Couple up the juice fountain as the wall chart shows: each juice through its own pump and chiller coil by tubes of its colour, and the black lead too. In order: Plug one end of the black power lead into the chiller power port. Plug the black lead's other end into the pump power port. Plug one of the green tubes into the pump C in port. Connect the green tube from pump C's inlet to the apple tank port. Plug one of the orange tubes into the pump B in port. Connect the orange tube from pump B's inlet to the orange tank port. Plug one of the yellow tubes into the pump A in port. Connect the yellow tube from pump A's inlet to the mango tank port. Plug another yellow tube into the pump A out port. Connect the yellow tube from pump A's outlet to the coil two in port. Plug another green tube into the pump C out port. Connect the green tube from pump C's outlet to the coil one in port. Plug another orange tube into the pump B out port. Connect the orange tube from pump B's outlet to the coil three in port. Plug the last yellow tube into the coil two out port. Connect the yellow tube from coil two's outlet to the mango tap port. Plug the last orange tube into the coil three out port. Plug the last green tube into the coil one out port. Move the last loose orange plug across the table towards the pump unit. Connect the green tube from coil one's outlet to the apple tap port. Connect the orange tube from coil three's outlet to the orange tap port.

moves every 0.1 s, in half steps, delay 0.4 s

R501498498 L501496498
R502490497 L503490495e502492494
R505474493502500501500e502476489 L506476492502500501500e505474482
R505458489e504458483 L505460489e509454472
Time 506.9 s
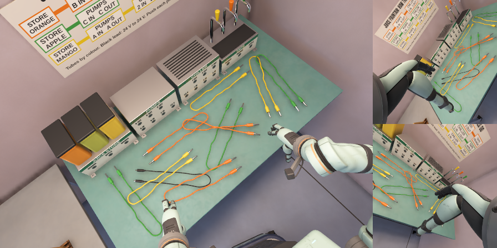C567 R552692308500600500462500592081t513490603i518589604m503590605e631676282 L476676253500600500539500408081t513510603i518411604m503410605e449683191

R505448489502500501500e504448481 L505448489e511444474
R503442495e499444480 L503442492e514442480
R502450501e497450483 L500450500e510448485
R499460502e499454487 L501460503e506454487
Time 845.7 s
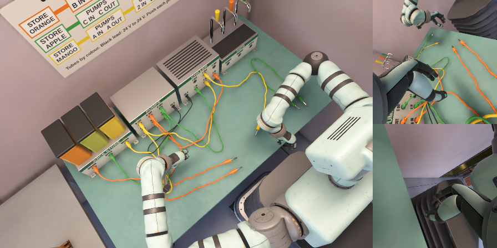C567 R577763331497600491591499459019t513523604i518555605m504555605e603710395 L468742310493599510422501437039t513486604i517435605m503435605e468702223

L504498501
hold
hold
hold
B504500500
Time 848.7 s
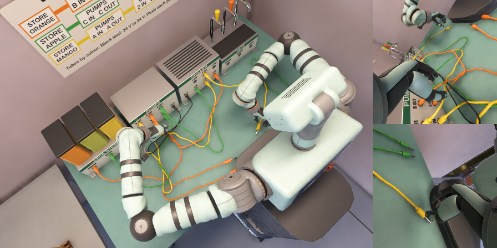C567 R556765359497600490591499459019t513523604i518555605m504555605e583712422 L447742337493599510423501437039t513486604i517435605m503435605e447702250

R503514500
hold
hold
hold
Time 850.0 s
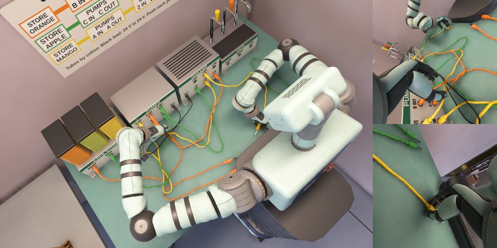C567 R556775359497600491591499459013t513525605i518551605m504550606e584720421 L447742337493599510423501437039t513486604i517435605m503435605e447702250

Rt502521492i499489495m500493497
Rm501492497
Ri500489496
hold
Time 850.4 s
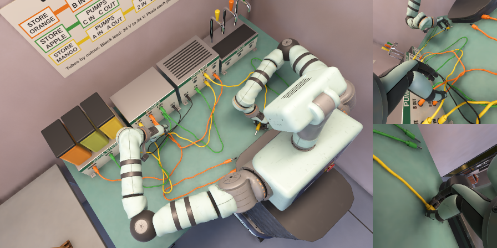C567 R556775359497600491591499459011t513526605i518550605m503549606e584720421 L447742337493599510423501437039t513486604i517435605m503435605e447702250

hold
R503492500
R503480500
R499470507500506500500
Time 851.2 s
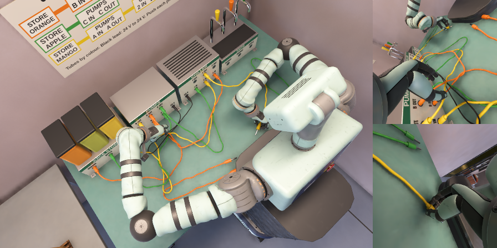C567 R556774359497600491591499459009t513528604i519550605m504549606e584719421 L447742337493599510423501437039t513486604i517435605m503435605e447702250

R492498540500536500500
R492496540499534502500
R492496540500534500500
R491496539500536500500
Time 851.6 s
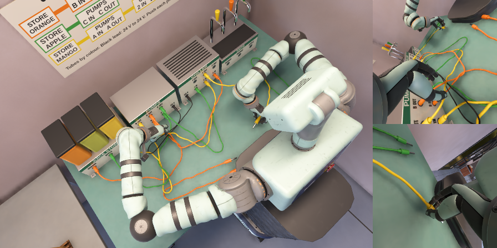C567 R554768365495600491582499443009t513528604i519550605m504549606e591713424 L447742337493599510423501437039t513486604i517435605m503435605e447702250

R491496539502536501500
R491496539502536501500
R491496539500536500500
R492496540500534500500
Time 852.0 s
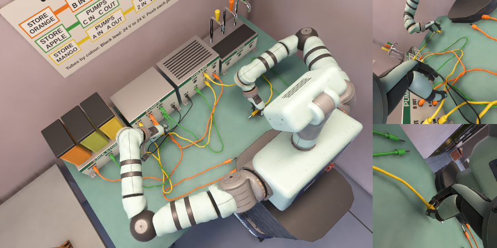C567 R552767374493599492564499423009t513528604i519550605m504549606e601712426 L447742337493599510423501437039t513486604i517435605m503435605e447702250

R492498540502534501500
R491498539502536501500t502518493i498488495m500491495
R490496541500536500500
R491496539500534500500
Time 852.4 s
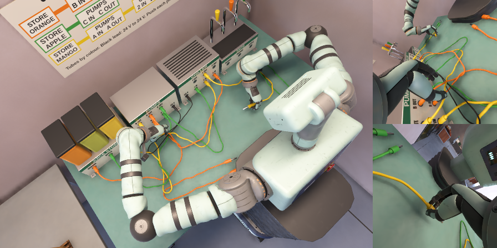C567 R550767382491599495543499410009t513528604i519550605m504549606e609711427 L447742337493599510423501437039t513486604i517435605m503435605e447702250

R491496539502536501500
R491496539502536501500
R491496539502536501500
R491496539500534503500
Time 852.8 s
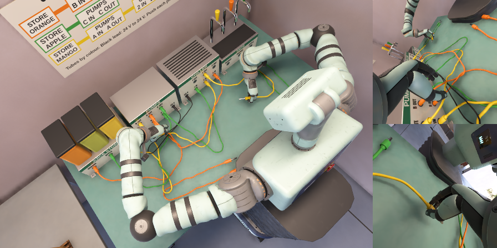C567 R548767392490599497516499401009t513527604i518550605m504549605e616710426 L447742337493599510423501437039t513486604i517435605m503435605e447702250

R491494539499534502500
R491496539500536500500
R491496539502536501500
R489496538502536501500t500519493m500493497
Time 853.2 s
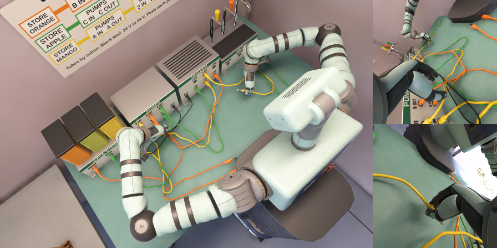C567 R545767402490599501485499401009t514527604i517549605m504548605e621709426 L447742337493599510423501437039t513486604i517435605m503435605e447702250

R491496539502536501500
R491496539500536500500
R491496539500534500500
R488496542502534501500
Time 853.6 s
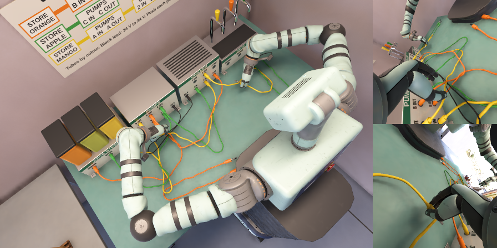C567 R542766411490599503459499409009t514527604i517550605m504548605e624708425 L447742337493599510423501437039t513486604i517435605m503435605e447702250

R484496544502532501500
R482498540502524501500
R483500530502512501500e481498505
R487498518
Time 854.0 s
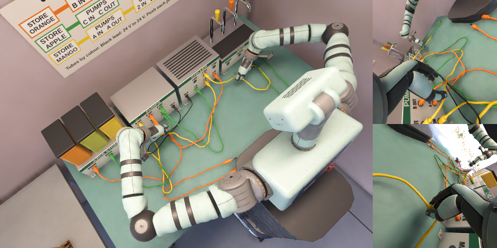C567 R540766421491599506435499424009t514527604i517550605m503549605e626707425 L447742337493599510423501437039t513486604i517435605m503435605e447702250

hold
hold
hold
R500498500498496499500 L508496496500506500500t500497500i500502500m500503500
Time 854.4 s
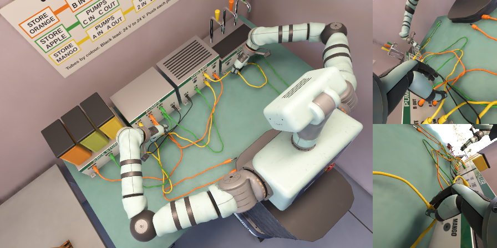C567 R536766430492599508423499436009t513527604i517550605m503549605e624707426 L447742337493599510423501437039t513486604i517435605m503435605e447702250

R497498503498492499500 L518498494500512500500t500495500i500508500m500508500
R495498506498488499500 L530498492500522500500m500505500
R495498509498486496500 L540498486500530500500t500496500m500505500
R492498509 L544498485500534500500t500496500i500504500m500504500
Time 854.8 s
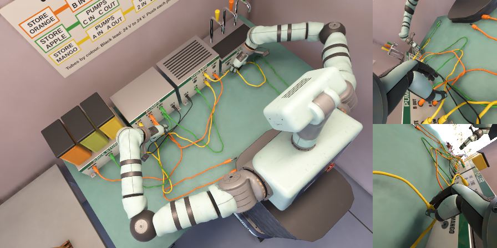C567 R535766430492599508423499436009t513527604i517550605m503549605e624707426 L447742337493599510423501437039t513486604i517435605m503435605e447702250

R491498511500498500500 L546498486498536499500t500496500
R491496511 L547498487498536499500t500498500i501500500m501500500
R494496511 L547498487500536500500t500495499i500503499m500502500
R496498507 L546498486500536500500t500498500i500501500m500501500
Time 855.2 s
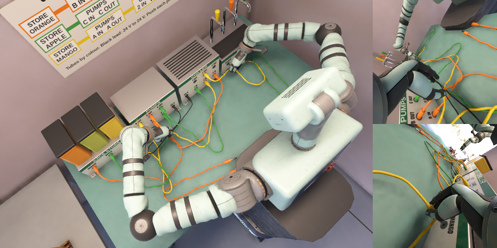C567 R534766432493600506429499430009t513527604i517550605m503549605e619708426 L453742336495599511413501450028t513482604i517442605m503441605e447703251

L547498484498534499500t500495499i500503500
L547498487498534499500t501489497i500507498m500503499
L546498489500536500500t500501500i500499500m500500501
L546500486498536499500m500499500
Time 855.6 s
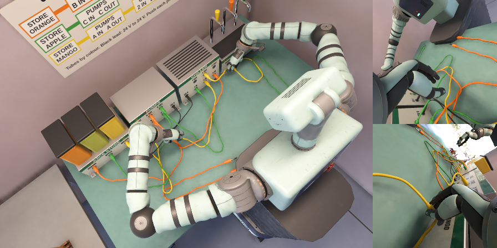C567 R532766434493600506429499429009t514527604i517550605m503549605e616709426 L463742333498599512403501476022t513478604i518444605m504444605e446704253

L546500486498534499500
L546498486500534500500
L546498486500536500500
L547498487498536499500
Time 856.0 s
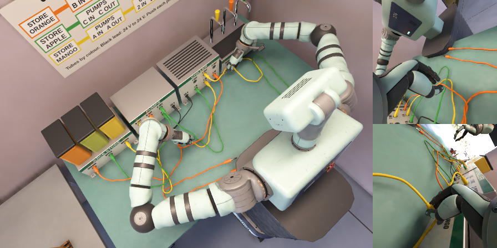C567 R532766435493600506429499429009t514527604i517550605m503549605e616709427 L472742330500599511400501499011t513471603i518449604m503446605e445706257

L547498487498534499500
L546498489500534500500e495484535
L546498486500536500500e495462537
L546498486498536499500e495464540
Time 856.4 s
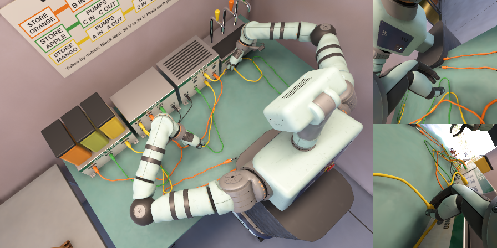C567 R532766435493600506429499429009t514527604i517550605m503549605e616709427 L482742327503599511404500527019t513477604i518445605m503444605e444708263

L546498486498534499500e497474544
L544498487500534500500e499482548
L546498486500536500500e502490554
L547498487500534500500e504496558
